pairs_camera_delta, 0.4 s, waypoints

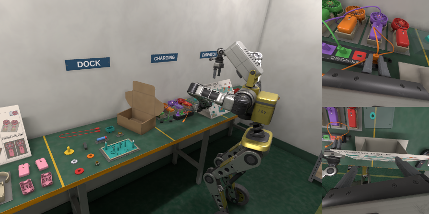R 494 -276 1697, -5 92 40, 56 -30 77, 110. L 259 23 1672, -54 26 80, 78 -20 59, 16. Base. Camera 1507, 5 -92 -40

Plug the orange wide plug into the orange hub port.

R: position x=-1 y=+0 z=+1 rotation rx=-0.1 ry=+0.0 rz=+0.0 | L: position x=+0 y=+1 z=+0 rotation rx=-0.8 ry=+0.4 rz=-0.9 grip=+15
